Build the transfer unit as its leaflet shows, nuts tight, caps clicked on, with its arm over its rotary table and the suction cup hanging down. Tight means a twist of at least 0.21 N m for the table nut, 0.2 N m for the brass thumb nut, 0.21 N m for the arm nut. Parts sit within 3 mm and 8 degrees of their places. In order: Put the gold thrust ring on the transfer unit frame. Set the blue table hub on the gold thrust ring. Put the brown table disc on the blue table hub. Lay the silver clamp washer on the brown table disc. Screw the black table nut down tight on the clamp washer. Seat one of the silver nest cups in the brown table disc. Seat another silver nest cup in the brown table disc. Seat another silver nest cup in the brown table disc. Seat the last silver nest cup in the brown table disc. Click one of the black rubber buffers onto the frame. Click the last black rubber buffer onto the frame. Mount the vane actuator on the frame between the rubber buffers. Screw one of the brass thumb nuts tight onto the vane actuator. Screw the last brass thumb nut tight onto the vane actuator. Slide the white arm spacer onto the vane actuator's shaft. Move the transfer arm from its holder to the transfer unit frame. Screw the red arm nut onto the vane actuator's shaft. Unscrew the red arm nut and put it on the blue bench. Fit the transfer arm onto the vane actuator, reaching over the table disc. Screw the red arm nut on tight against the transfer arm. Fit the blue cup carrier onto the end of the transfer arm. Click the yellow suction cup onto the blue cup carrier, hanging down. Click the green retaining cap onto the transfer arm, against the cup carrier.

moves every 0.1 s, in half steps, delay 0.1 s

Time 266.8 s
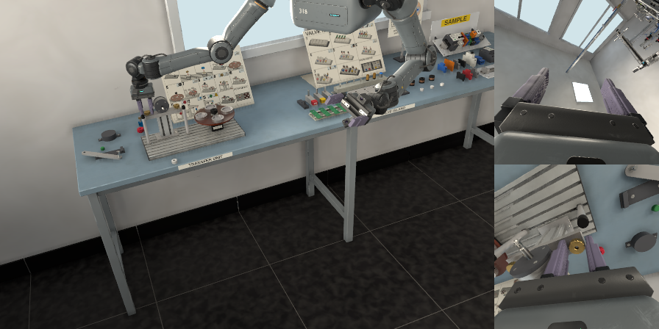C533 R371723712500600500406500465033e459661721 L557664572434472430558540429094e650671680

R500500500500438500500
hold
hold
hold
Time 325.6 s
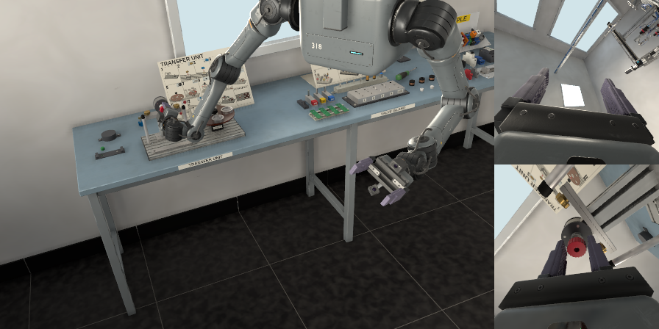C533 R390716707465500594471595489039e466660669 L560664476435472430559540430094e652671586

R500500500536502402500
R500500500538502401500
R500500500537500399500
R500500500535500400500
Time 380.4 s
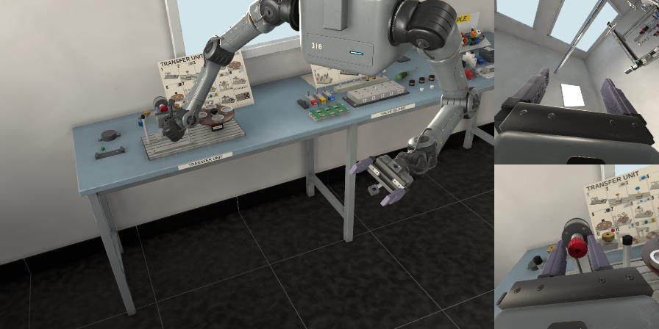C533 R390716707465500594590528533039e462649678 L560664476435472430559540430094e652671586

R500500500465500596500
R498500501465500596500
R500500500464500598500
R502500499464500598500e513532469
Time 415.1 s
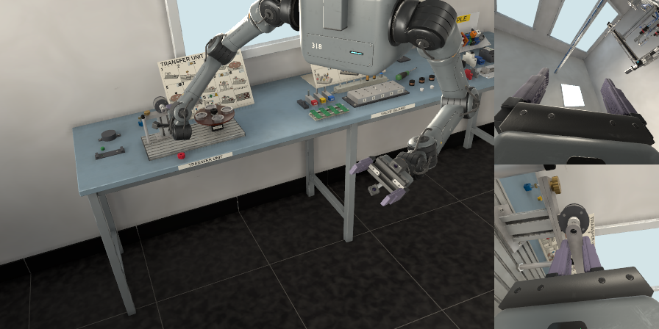C533 R398716705465500594496400499023e464647683 L560664476435472430559540430094e652671586

R499500503
hold
hold
R500500500500498500500
R497500504
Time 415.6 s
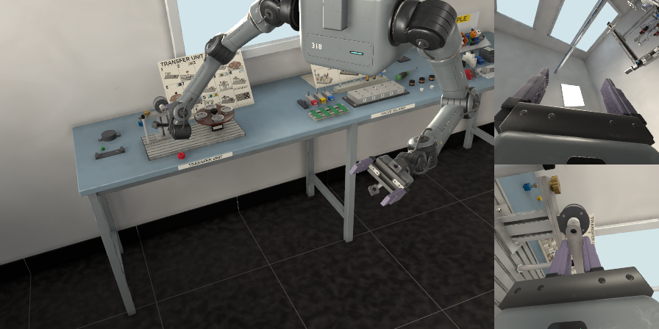C533 R398716706465500594496400499023e464647683 L560664476435472430559540430094e652671586

R496500509
R495500512
R496500511
R496500511
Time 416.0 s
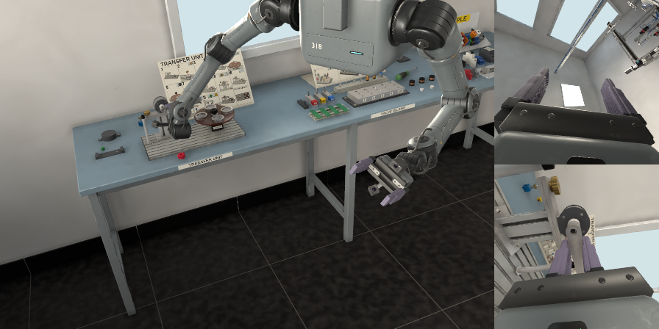C533 R397716708465500594496400499023e463646683 L560664476435472430559540430094e652671586

R496500511
R495500512
R496500511
R496498511
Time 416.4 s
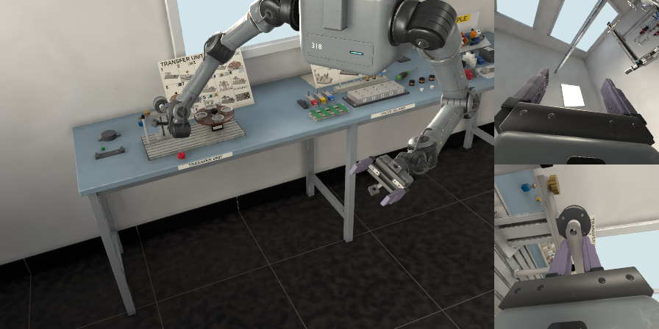C533 R396716710465500594496400499023e463646683 L560664476435472430559540430094e652671586

R496498511
R495500512
R494500510501498502500
R498500501498498505500
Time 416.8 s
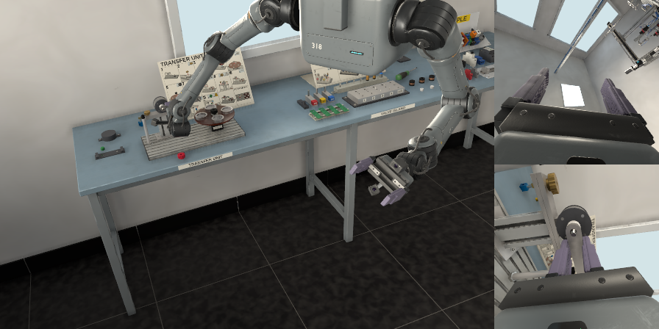C533 R396716712465500594496400499023e462645683 L560664476435472430559540430094e652671586

R500502496497500508500
hold
hold
R499500498500500500510
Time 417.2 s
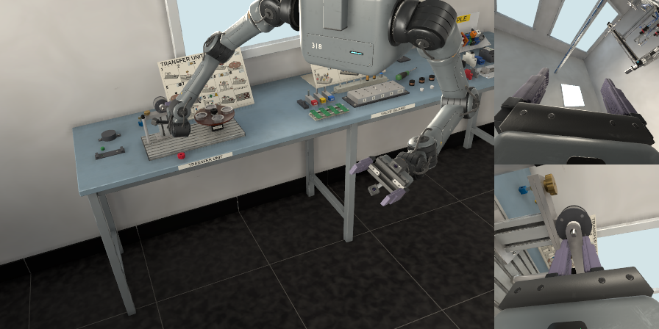C533 R396716712464499593500400499023e462646683 L560664476435472430559540430094e652671586

R499500498500500500508
hold
hold
hold
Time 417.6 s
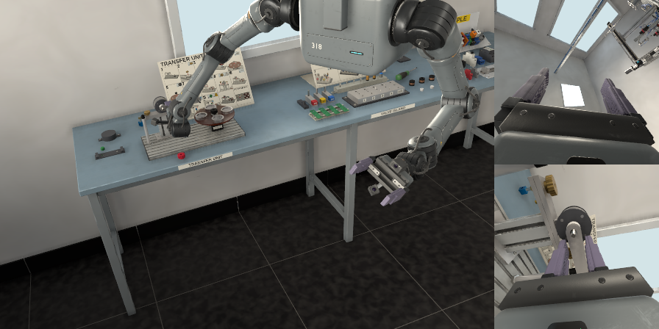C533 R395716712464499593500400499031e462646683 L560664476435472430559540430094e652671586

hold
hold
R509502478496500500500
R520508459490502503515
R525516456482504504500
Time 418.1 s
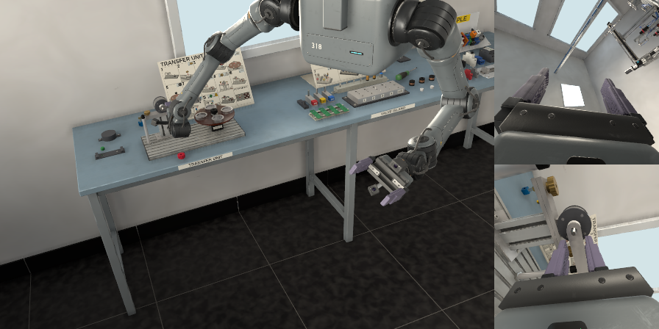C533 R397717707465503594501400503031e464647684 L560664476435472430559540430094e652671586

R528522462473506509500
R530522467469510509500
R531522469466512508500
R531518469466512508500
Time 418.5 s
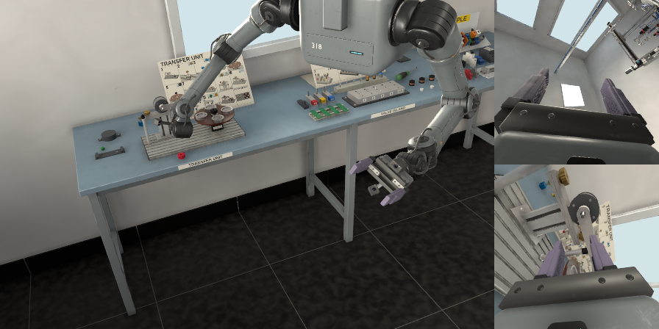C533 R404722699470522593508404526046e471650688 L560664476435472430559540430094e652671586

R531514469466514508500
R531510469465516506500
R530508470466516504500
R528506471468516503500e557530503
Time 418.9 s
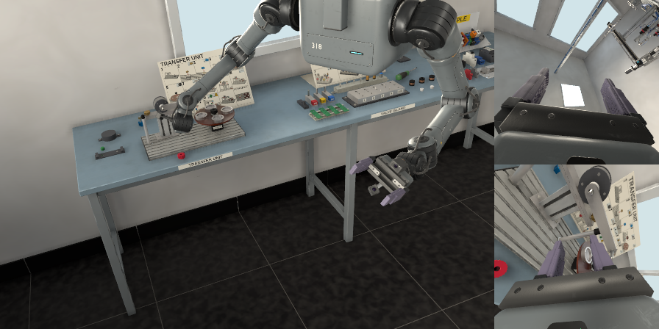C533 R411724692479545587517414549046e483656691 L560664476435472430559540430094e652671586

R526504471468516503500
R522504473467516501500
R521504474467518501500
R516504474467518501500
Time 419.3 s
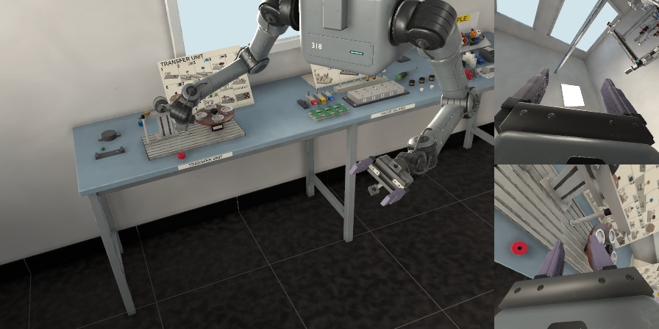C533 R416725686489566574525429566046e496665688 L560664476435472430559540430094e652671586

R513506476468516498500
R511508477468516498500
R507510479469518500500
R502514481466518499500
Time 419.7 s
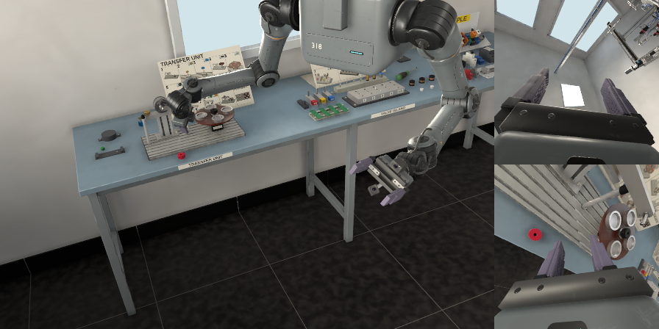C533 R418726681499583556534447578046e504675675 L560664476435472430559540430094e652671586

R496518482466516499500
R492522484467516501500
R488528486468518503500
R485536487468518503500
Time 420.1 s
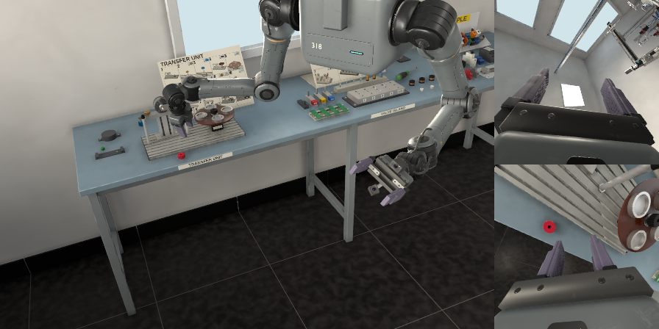C533 R417731678504594533545469584046e503680660 L560664476435472430559540430094e652671586

R479544488469518504500
R474554488470518506500
R470560488470518508500
R471552492478516509500
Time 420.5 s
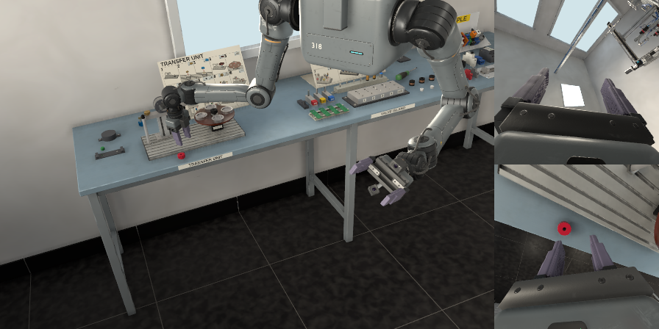C533 R411743675503600508558491581046e495681652 L560664476435472430559540430094e652671586

R477540494486512507500
R486524498491508504500
R493514499495504503500
R497506499498502501500
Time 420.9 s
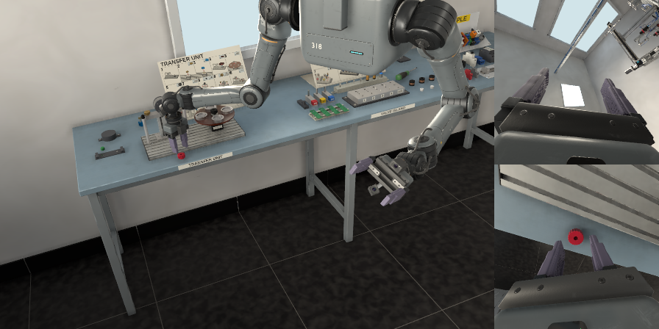C533 R408749675500600500563500578046e492680651 L560664476435472430559540430094e652671586

hold
hold
R498514501500508500500
R498530501500516500500
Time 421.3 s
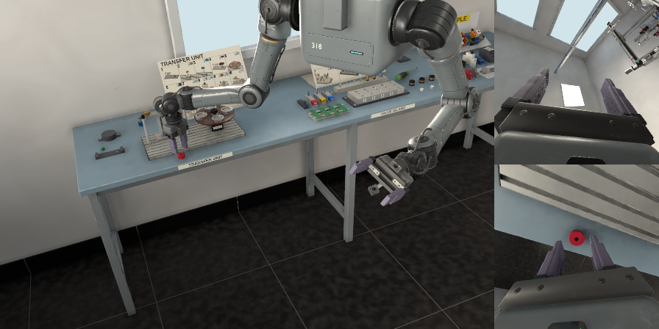C533 R407751674500600500565500576046e491679652 L560664476435472430559540430094e652671586

R500534500500514500500
R501532502
R500524500
R500512500
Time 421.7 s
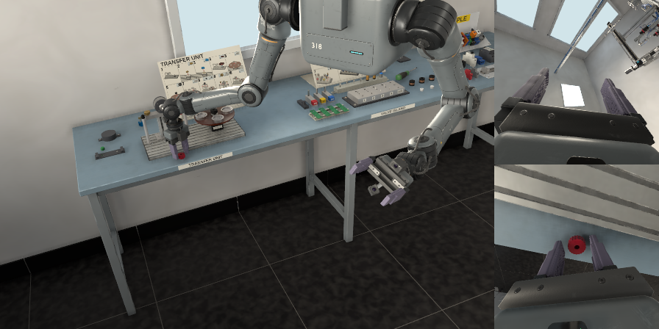C533 R408758675500600500570500572046e490679653 L560664476435472430559540430094e652671586

R500504500
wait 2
R500500500500500500460
R500500500500500500460
R500500500500500500460
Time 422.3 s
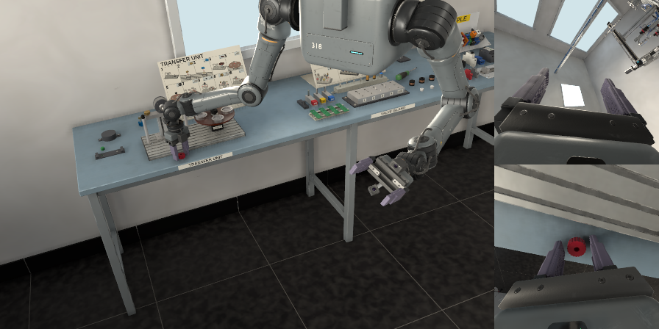C533 R408758675500600500570500572046e490679654 L560664476435472430559540430094e652671586

R500500500500500500460
R500500500500500500468
hold
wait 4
R496480502507498501500
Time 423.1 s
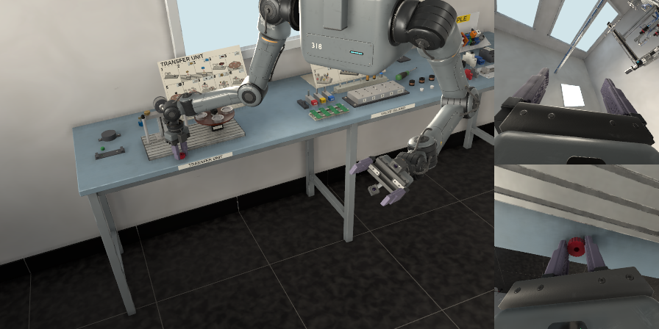C533 R408758675500600500570500572031e490679654 L560664476435472430559540430094e652671586

R494460505514498502500
R492460511523496502500
R487470515532494502500
R485472519537492502500
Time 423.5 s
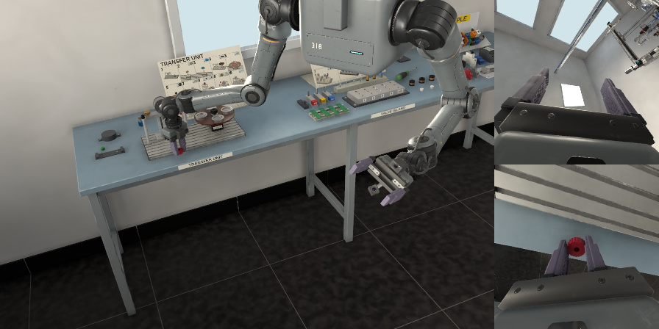C533 R406751676499599513568491573031e494679659 L560664476435472430559540430094e652671586

R484472521538492504500
R485474523536492505500
R485476523536492505500
R485474523536492505500
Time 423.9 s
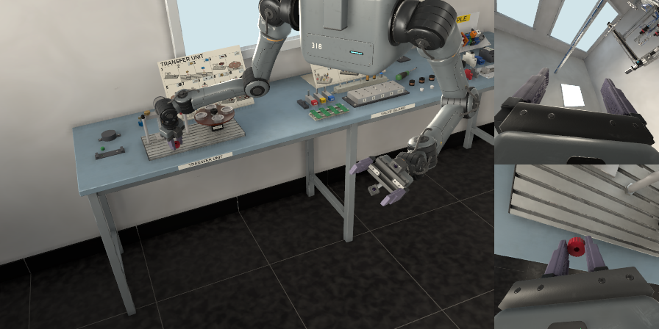C533 R403745681494591540564472571031e492674671 L560664476435472430559540430094e652671586

R485474523536492505500
R485472523536492505500
R487470522536492505500
R486470521536490505500
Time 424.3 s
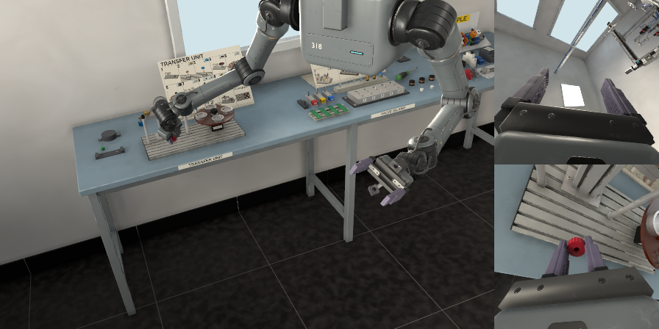C533 R399739686488576563561455565031e485665680 L560664476435472430559540430094e652671586

R487470520536492505500
R488468521538492504500
R488466521538492504500
R489466519537492506500
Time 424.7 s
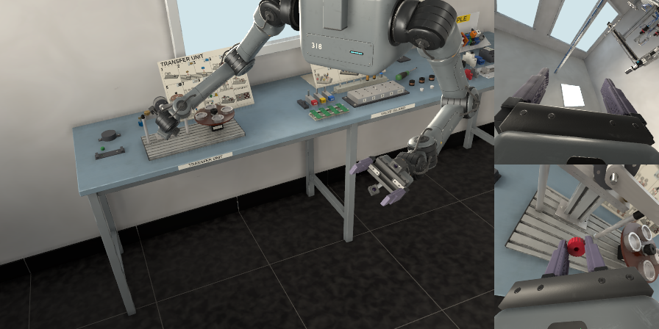C533 R397733690481555581559440555031e475657684 L560664476435472430559540430094e652671586

R491466518537492506500
R492464520536492505500
R492462520536492505500
R492464520536490505500
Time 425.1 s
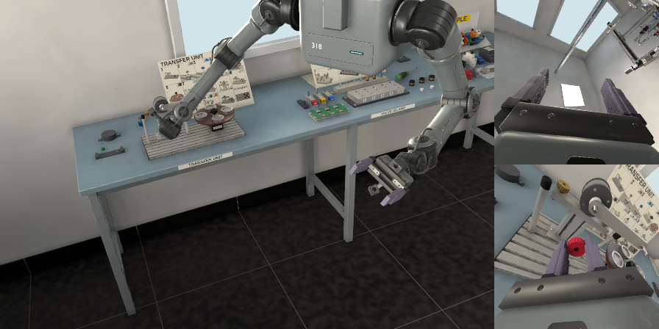C533 R395725695473530592559430540031e467651683 L560664476435472430559540430094e652671586

R492464520535490507500
R494466523532492506500
R492472524527494505500
R492484520517496503500
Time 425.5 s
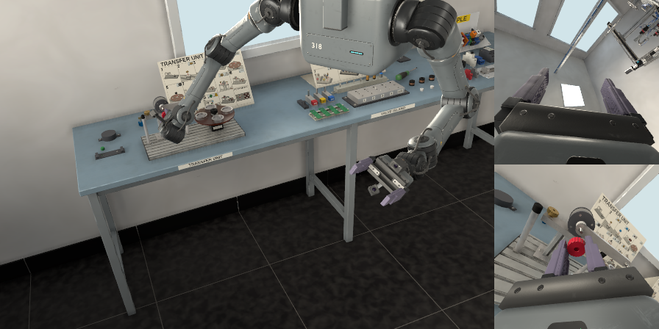C533 R393717699466505594560424526031e462647681 L560664476435472430559540430094e652671586

R495494516
hold
R499500503
hold
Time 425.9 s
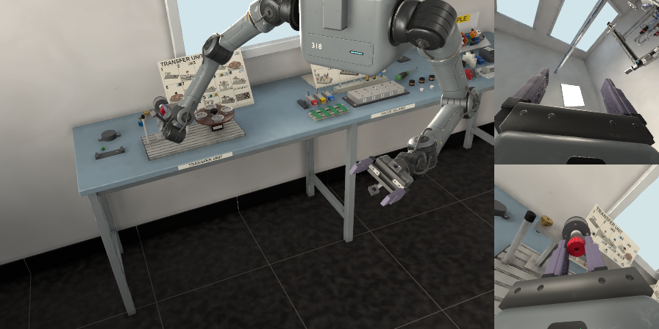C533 R392716702465500594560423522031e461646681 L560664476435472430559540430094e652671586

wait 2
R498502505
R498502510
R496502511
R496500511
